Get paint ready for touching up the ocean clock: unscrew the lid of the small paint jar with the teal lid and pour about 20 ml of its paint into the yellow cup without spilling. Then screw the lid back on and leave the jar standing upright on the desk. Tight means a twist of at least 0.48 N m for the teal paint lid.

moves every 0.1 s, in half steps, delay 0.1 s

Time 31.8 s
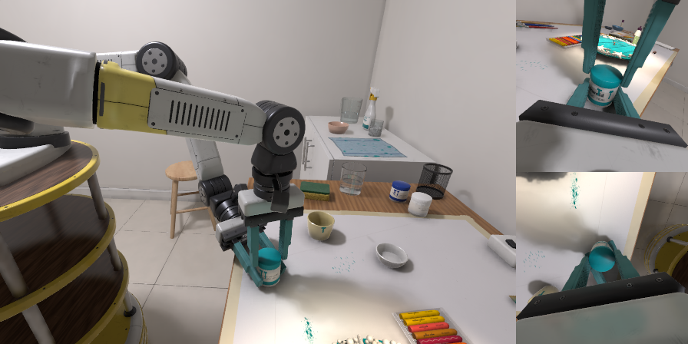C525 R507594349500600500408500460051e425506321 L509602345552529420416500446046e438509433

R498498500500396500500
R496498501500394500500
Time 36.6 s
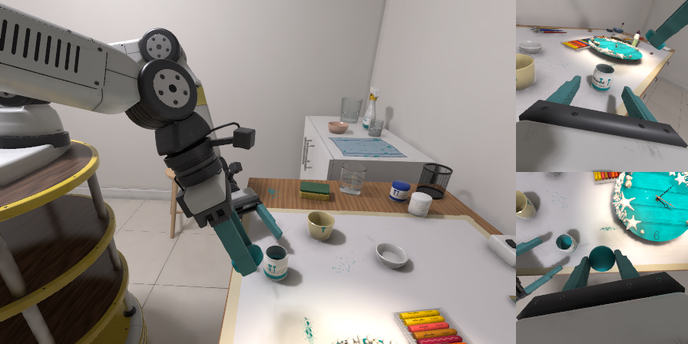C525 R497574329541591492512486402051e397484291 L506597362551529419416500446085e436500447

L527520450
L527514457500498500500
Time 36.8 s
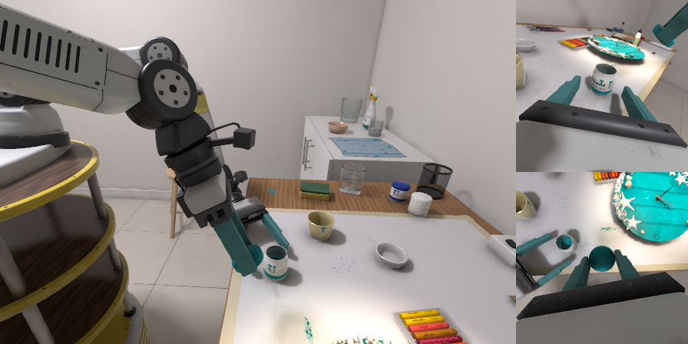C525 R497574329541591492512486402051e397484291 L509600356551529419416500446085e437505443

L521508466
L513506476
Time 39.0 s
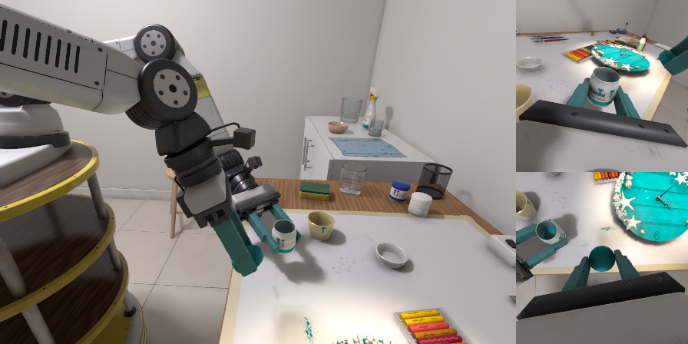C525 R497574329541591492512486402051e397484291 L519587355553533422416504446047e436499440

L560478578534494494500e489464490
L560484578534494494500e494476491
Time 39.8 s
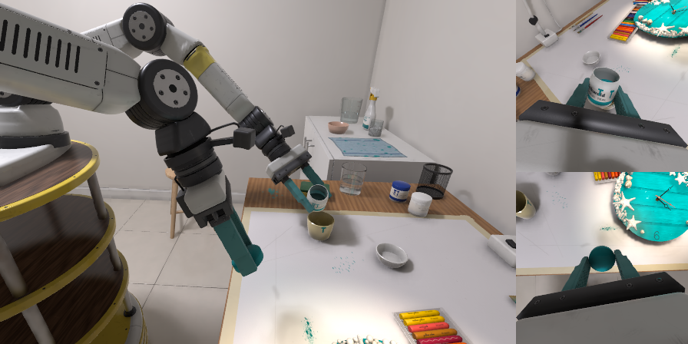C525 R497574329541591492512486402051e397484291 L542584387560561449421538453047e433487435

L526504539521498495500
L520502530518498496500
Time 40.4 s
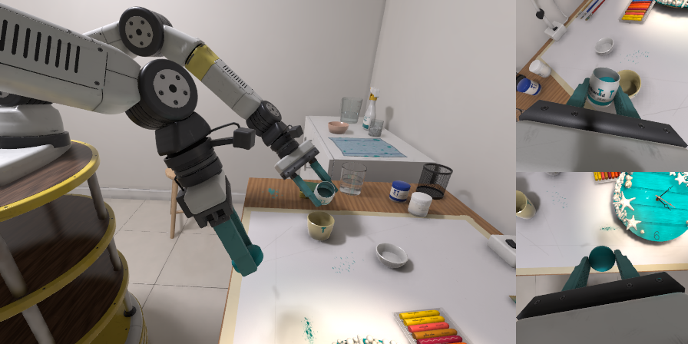C525 R497574329541591492512486402051e397484291 L548585394562567459422547459047e433489429

hold
hold
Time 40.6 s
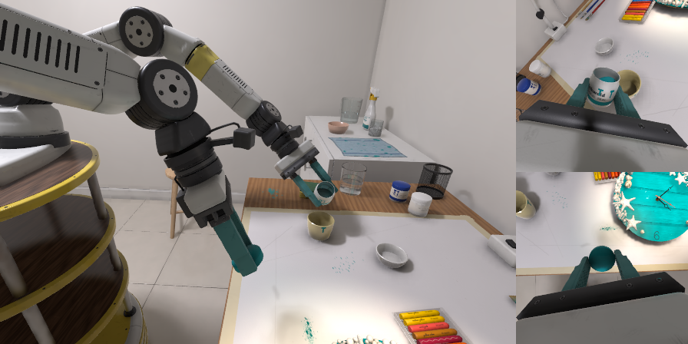C525 R497574329541591492512486402051e397484291 L548585394562567459422547459047e433489429

L495500503
hold
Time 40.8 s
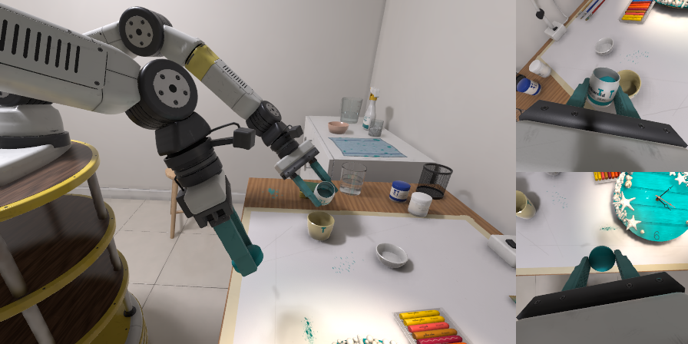C525 R497574329541591492512486402051e397484291 L548585394562567459422547459047e433489429

hold
hold
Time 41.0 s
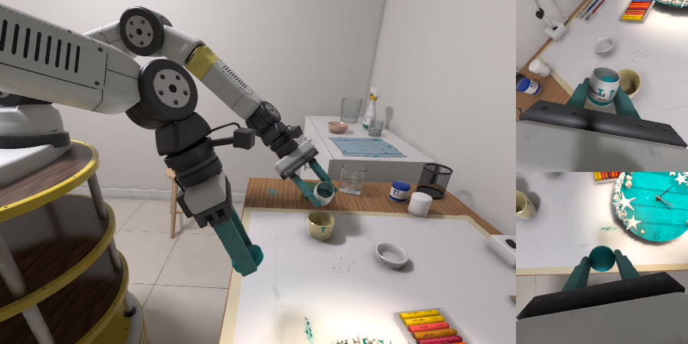C525 R497574329541591492512486402051e397484291 L548585394562567459422547459047e433489429

hold
hold
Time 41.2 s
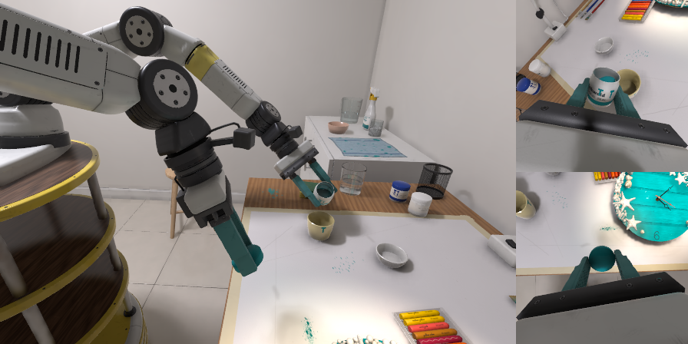C525 R497574329541591492512486402051e397484291 L548585394562567459422547459047e433489429

hold
hold
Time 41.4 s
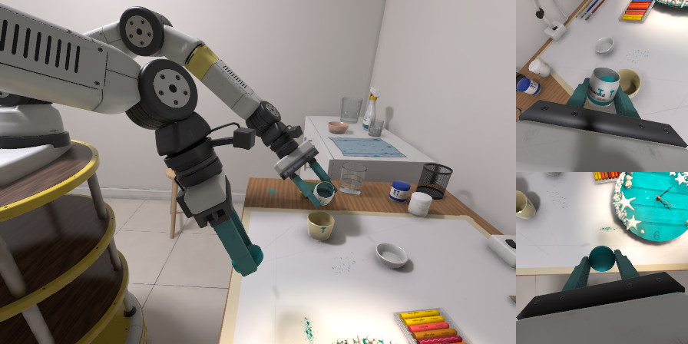C525 R497574329541591492512486402051e397484291 L548585394562567459422547459047e433489429

hold
hold
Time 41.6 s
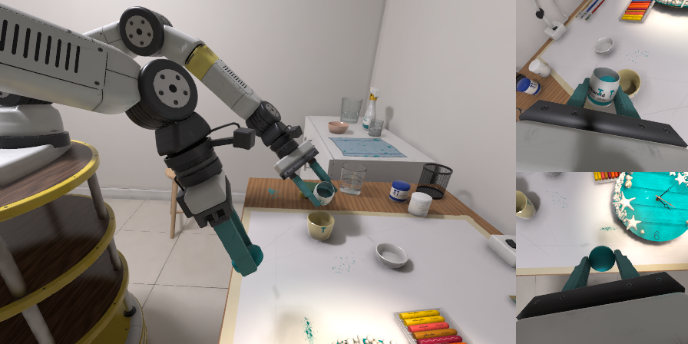C525 R497574329541591492512486402051e397484291 L548585394562567459422547459047e433489429

hold
hold
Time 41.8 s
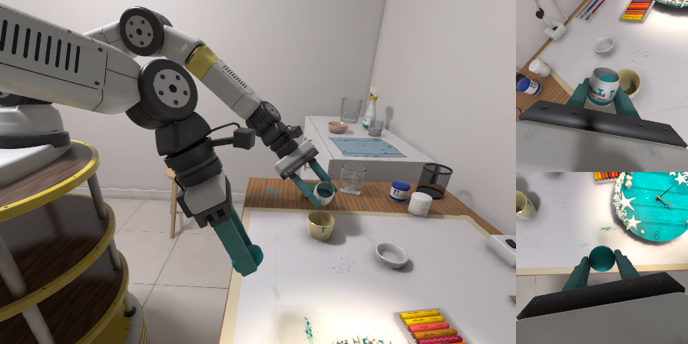C525 R497574329541591492512486402051e397484291 L548585394562567459422547459047e433489429

hold
hold
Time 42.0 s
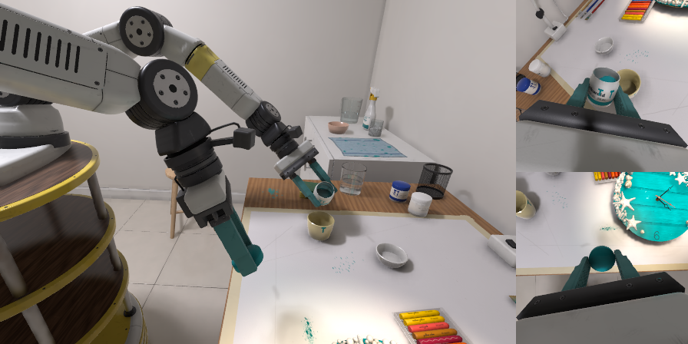C525 R497574329541591492512486402051e397484291 L548585394562567459422547459047e433489429

hold
hold
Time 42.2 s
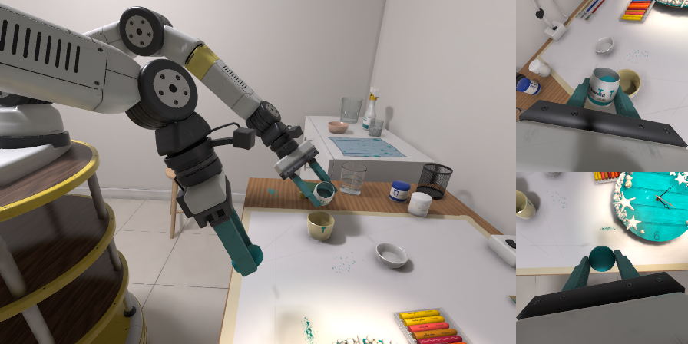C525 R497574329541591492512486402051e397484291 L548585394562567459422547459047e433489429

hold
hold
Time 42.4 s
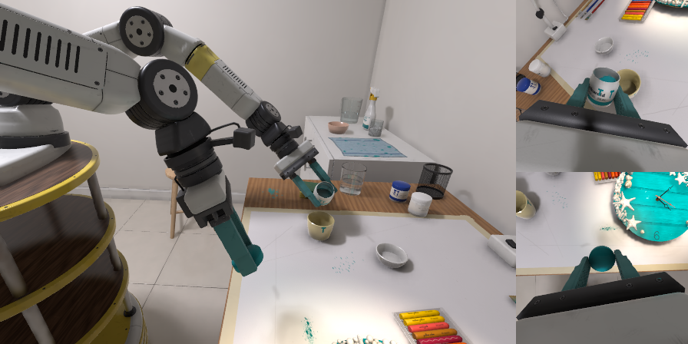C525 R497574329541591492512486402051e397484291 L548585394562567459422547459047e433489429

hold
hold
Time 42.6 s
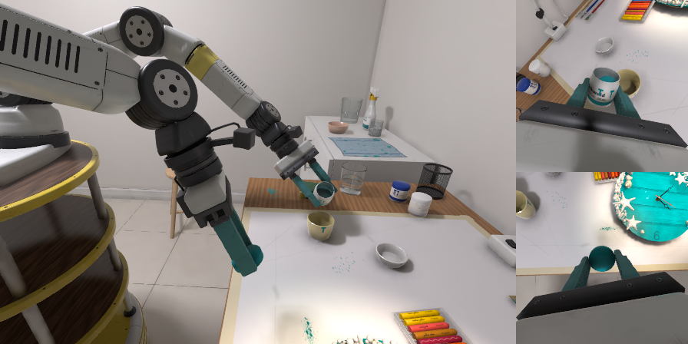C525 R497574329541591492512486402051e397484291 L548585394562567459422547459047e433489429

hold
hold
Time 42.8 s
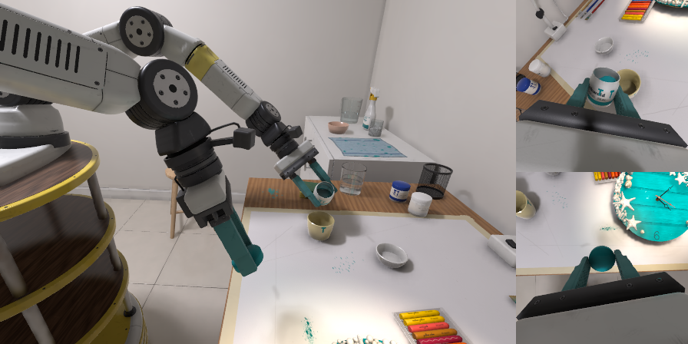C525 R497574329541591492512486402051e397484291 L548585394562567459422547459047e433489429

hold
hold
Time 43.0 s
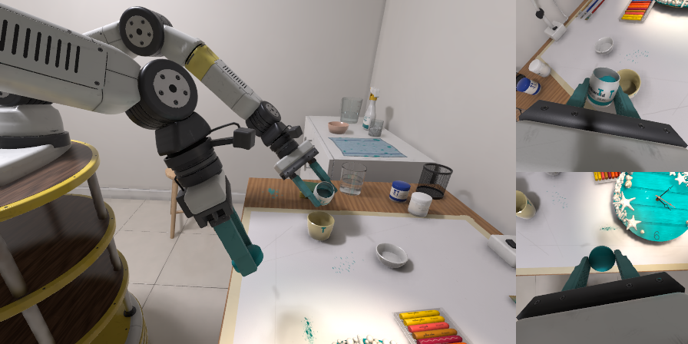C525 R497574329541591492512486402051e397484291 L548585394562567459422547459047e433489429

L496500501508500498500
L496500499514500499500
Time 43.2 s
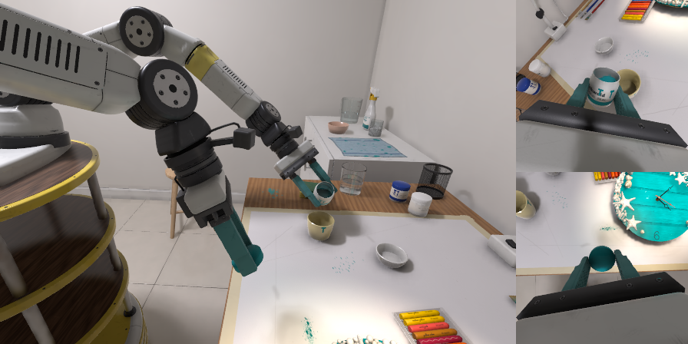C525 R497574329541591492512486402051e397484291 L548585394562567459422547459047e433489429

L496500499520500497500
L496500499524500496500
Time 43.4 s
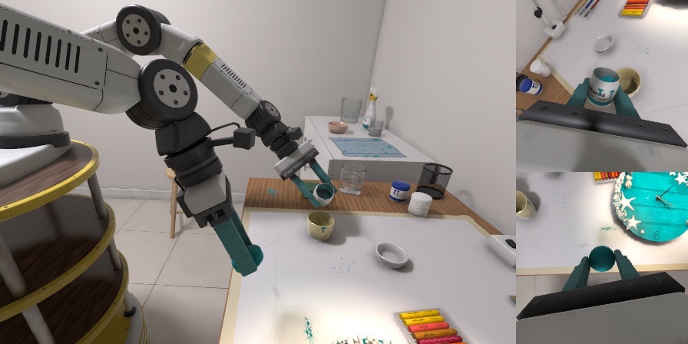C525 R497574329541591492512486402051e397484291 L548585394562569464422551463047e433488427

L496500499524498496500
L496500499524498496500
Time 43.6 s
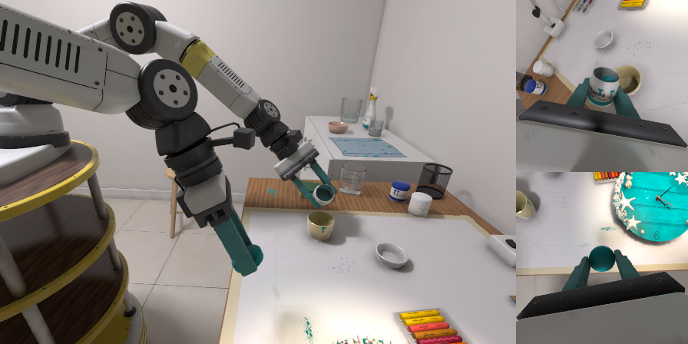C525 R497574329541591492512486402051e397484291 L548586394563571470423555468047e432487422

L497500503528500495500
L497498505530500495500
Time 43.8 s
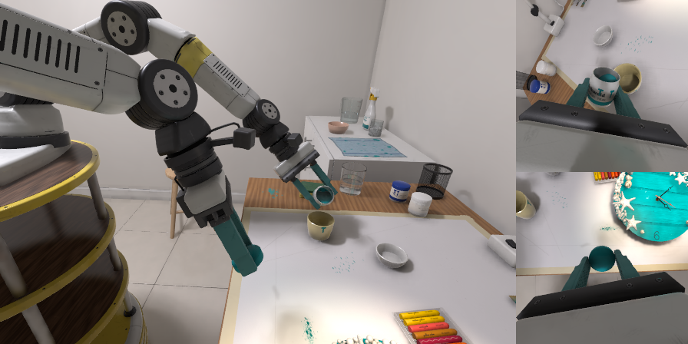C525 R497574329541591492512486402051e397484291 L547586394565573477424559472047e430487416

L497498505530500495500
L497500505530500495500
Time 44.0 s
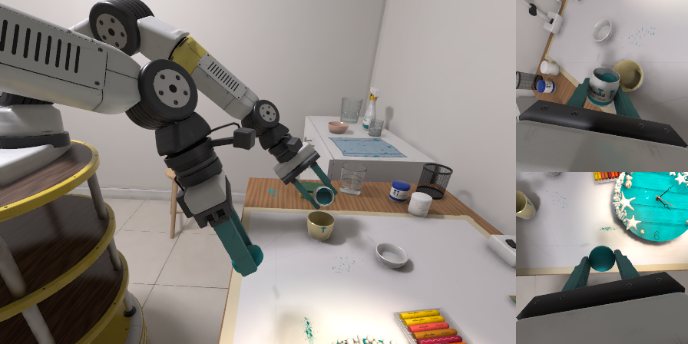C525 R497574329541591492512486402051e397484291 L547586394566574485425563479047e429487409

L497500505531500493500
L497498503531498493500
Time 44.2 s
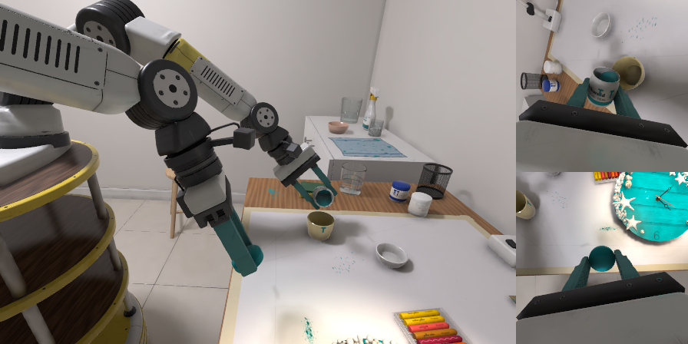C525 R497574329541591492512486402051e397484291 L547586394567574491426565485047e426489401

L499496502528498495500
L498494500524500496500
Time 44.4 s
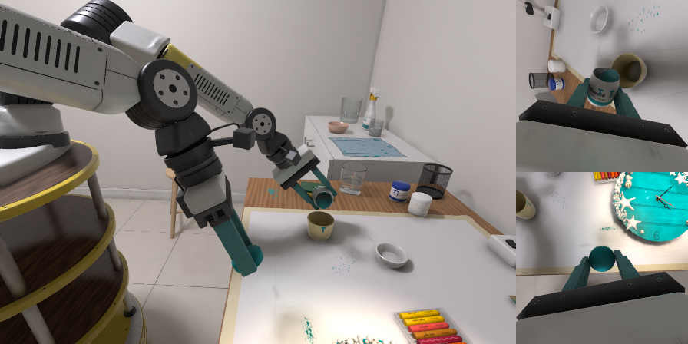C525 R497574329541591492512486402051e397484291 L547586394569573502428569495047e424493392

L497496503520500497500
L497496503514500497500
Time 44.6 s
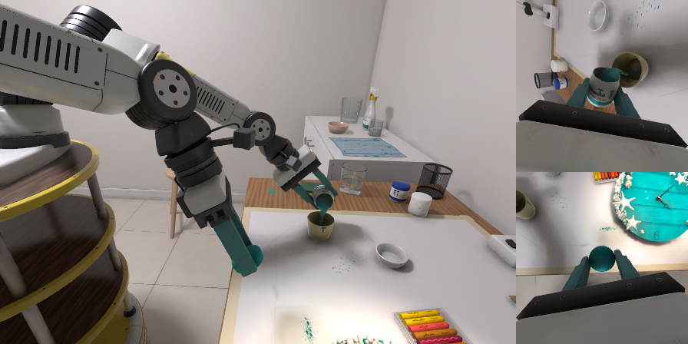C525 R497574329541591492512486402051e397484291 L547586394570571508428570501047e421497385

L497498503508500498500
hold
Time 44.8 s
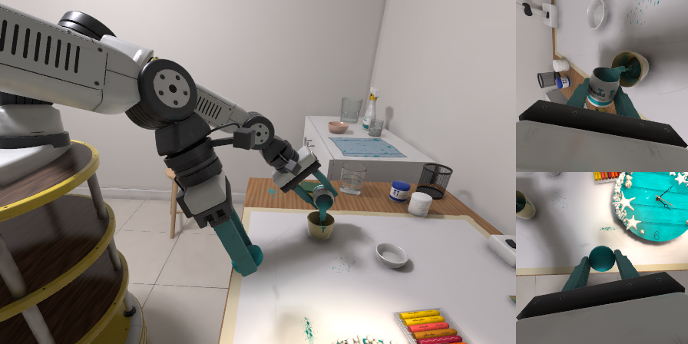C525 R497574329541591492512486402051e397484291 L547585394570570511429570504047e419500382

hold
hold
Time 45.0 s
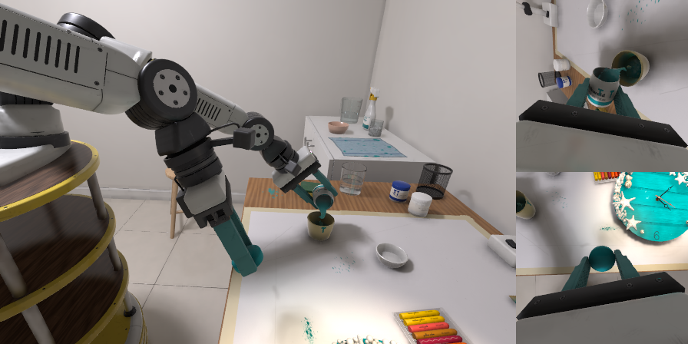C525 R497574329541591492512486402051e397484291 L547585394570570512429570504047e419501381

hold
hold
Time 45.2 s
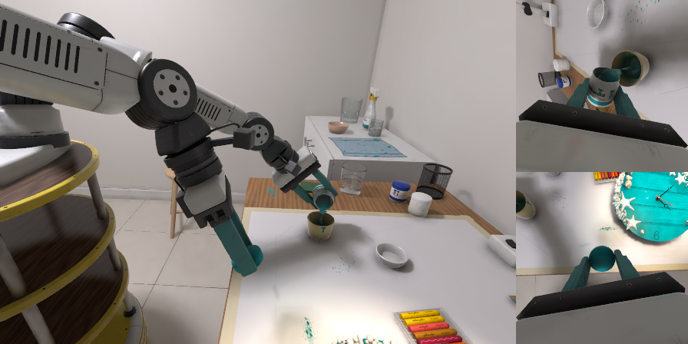C525 R497574329541591492512486402051e397484291 L547585394570570511429570504047e419501381

hold
hold
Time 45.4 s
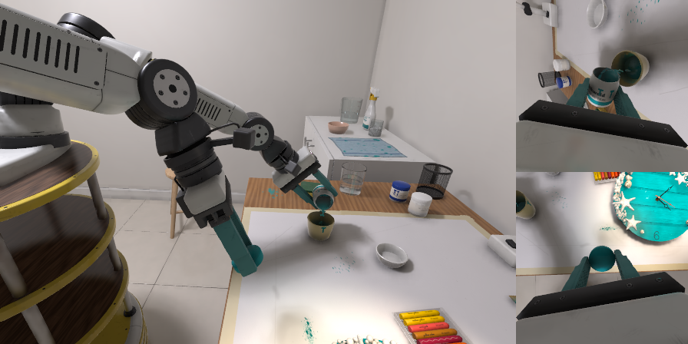C525 R497574329541591492512486402051e397484291 L547585394570570511429570504046e419501381

hold
hold
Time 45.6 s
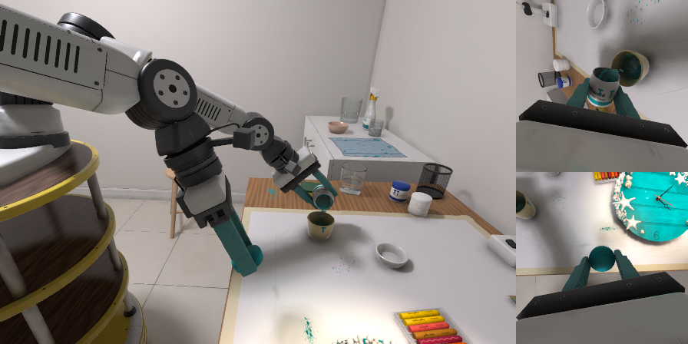C525 R497574329541591492512486402051e397484291 L547585394570570511429570504046e419501381

hold
hold
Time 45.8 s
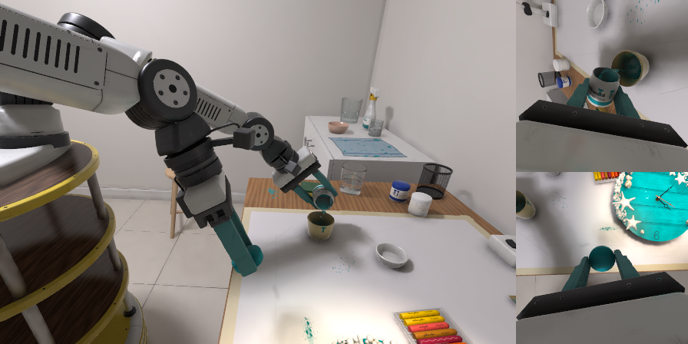C525 R497574329541591492512486402051e397484291 L547585394570570511429570504046e419501381

hold
hold
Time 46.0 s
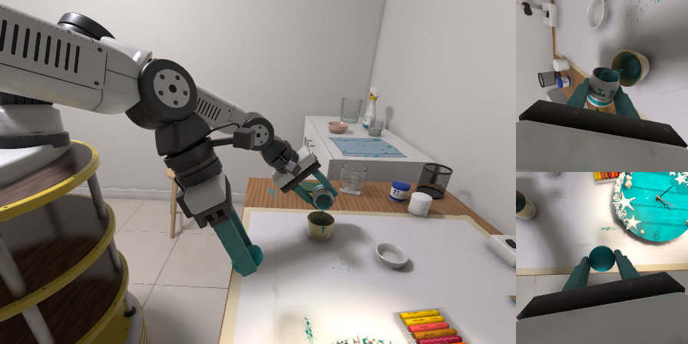C525 R497574329541591492512486402051e397484291 L547585394570570511429570504046e419501381

hold
hold
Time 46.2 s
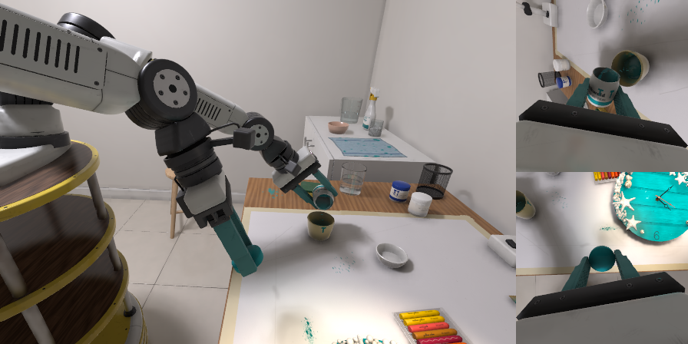C525 R497574329541591492512486402051e397484291 L547585394570570511429570504046e419501381

L499500502492500500500
L499500502484500502500
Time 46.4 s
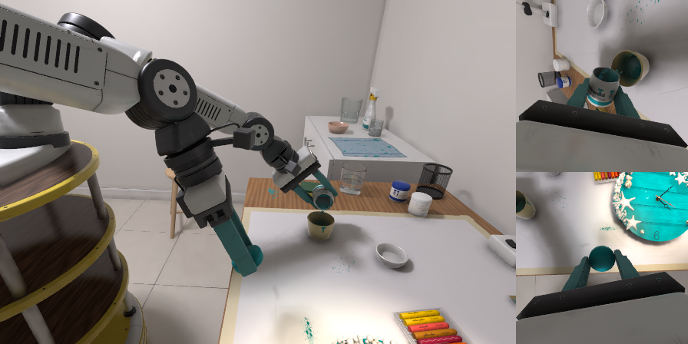C525 R497574329541591492512486402051e397484291 L547586394570570511429570504046e419501381

L497500505476500504500
L497500503470500505500
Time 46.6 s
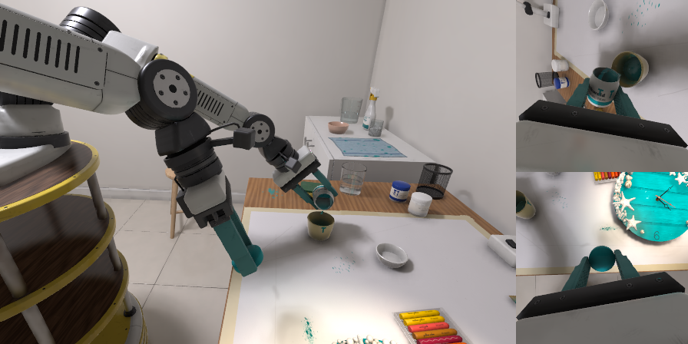C525 R497574329541591492512486402051e397484291 L547586394570572506428570499046e421498384

L497500503468500506500
L498498500468500506500
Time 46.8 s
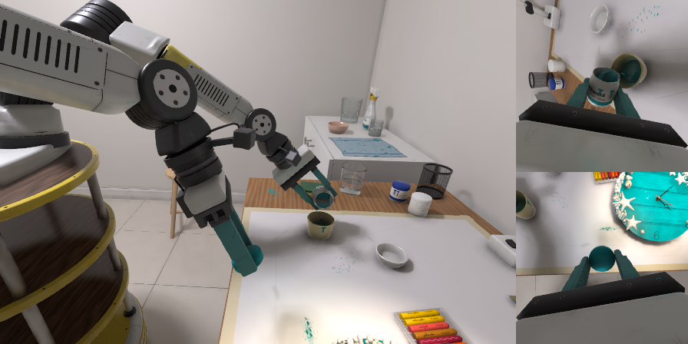C525 R497574329541591492512486402051e397484291 L547586395568573498427568490046e424493392

L498496499468502506500
L498494499468502506500
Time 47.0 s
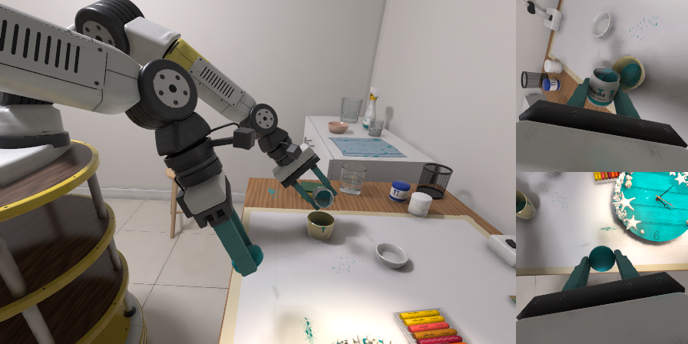C525 R497574329541591492512486402051e397484291 L547586394567574490426565483046e426489400

L498494499466500504500e522498575
L495498497466500504500e519506570
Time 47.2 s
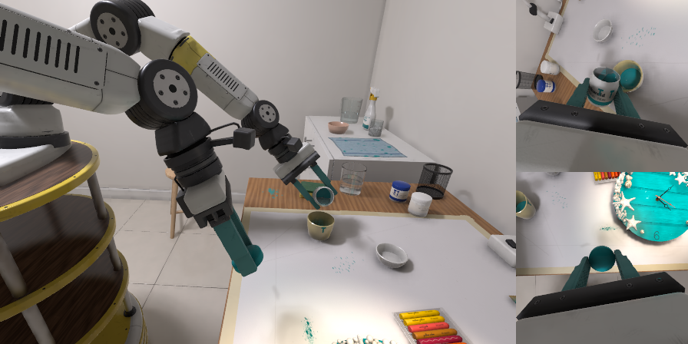C525 R497574329541591492512486402051e397484291 L547586394565573481425561475046e429487410

L496500499468500506500e518512568
L495500497470502505500e517518562
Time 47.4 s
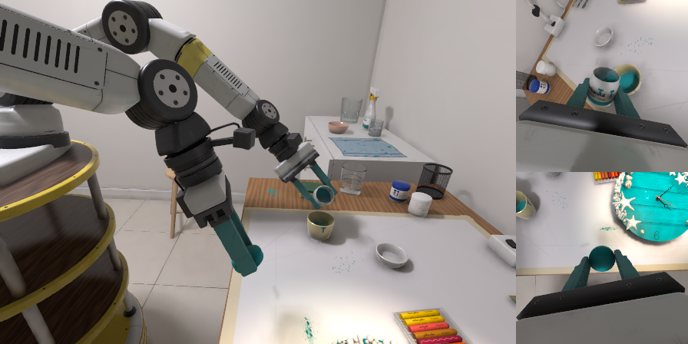C525 R497574329541591492512486402051e397484291 L547586393564571472424556468046e431486417

L497500497474502504500
L498498499480500503500
